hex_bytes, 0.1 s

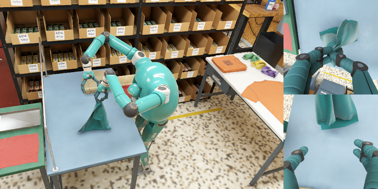R -272 1232 1448, 21 87 -45, -89 -1 -45, 100, tips 0 -59 145, 12 58 147, -12 58 146. L -186 1176 1267, -29 95 -10, 89 31 34, 0, tips 0 7 143, 12 -4 144, -12 -4 144. Base. Camera 2279, 6 65 76, 100 -10 0

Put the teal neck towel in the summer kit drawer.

7DE80C81A834868805350800800800800800800800800800800800800800800800FFF800800800800800800800800800800800800
